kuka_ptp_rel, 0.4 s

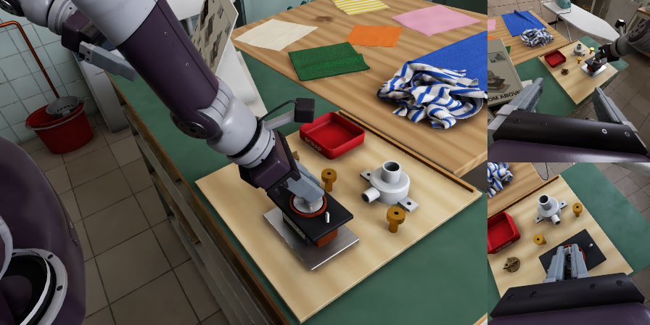R joints -6 -1 63 97 -112 23 -34, 457 -227 987, 51 -31 -80, -52 -85 0, 14. L joints 15 -5 23 137 97 49 25, 388 103 1148, 54 -63 -56, -80 -60 -9, 94. Torso joints 781. Base. Camera 166 -499 1393, 42 64 -65, 76 -63 -14

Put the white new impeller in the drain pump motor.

R: PTP_REL {A1 0.28, A2 -0.40, A3 0.64, A4 -0.28, A5 -0.67, A6 -0.05, A7 0.58}
R: GRIP(45.8)
L: PTP_REL {A1 -0.08, A2 0.02, A3 -0.02, A4 -0.03, A5 0.03, A6 -0.05, A7 0.05}
